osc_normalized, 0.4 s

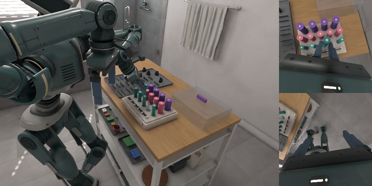R 349 -227 379, 0 0 -100, 0 -100 0, 110. L 412 151 188, 53 27 -80, 31 -94 -11, 20. Base. Camera 518 -667 662, -12 84 -53, 98 18 5

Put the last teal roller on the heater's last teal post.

[0.000, 0.000, 0.000, 0.000, 0.000, 0.000, -1.00, 0.042, -0.180, -0.035, -0.066, -0.265, 0.162, 1.00, 0.000, 0.000, 0.000]
